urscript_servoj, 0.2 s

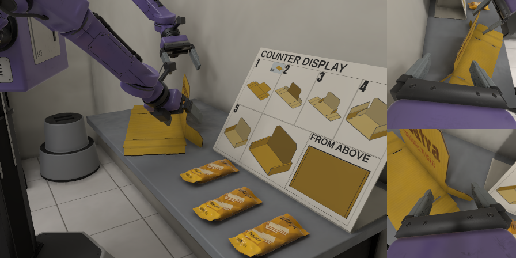R joints 123 45 31 117 34 6 48, 527 -117 71, 47 58 -67, 86 -46 21, 92. L joints 147 38 14 114 23 -26 91, 528 157 165, 34 -65 -68, -91 -41 -6, 94. Torso joints 711. Base. Camera 545 -1030 386, 1 94 -35, 100 -1 0
servoj([2.1400, 0.7937, 0.5459, 2.0453, 0.5961, 0.1081, 0.8408]) # right
rq_move(6) # right
servoj([2.5744, 0.6677, 0.2420, 1.9946, 0.3991, -0.4479, 1.5821]) # left
rq_move(1) # left
set_torso([0.711])
set_base([0.000, 0.000, 0.0000])

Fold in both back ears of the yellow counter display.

servoj([2.1180, 0.8094, 0.5699, 2.0435, 0.5786, 0.1304, 0.8331]) # right
servoj([2.5141, 0.7705, 0.2289, 2.0896, 0.3157, -0.1715, 1.4094]) # left
set_base([0.000, 0.000, -0.0002])
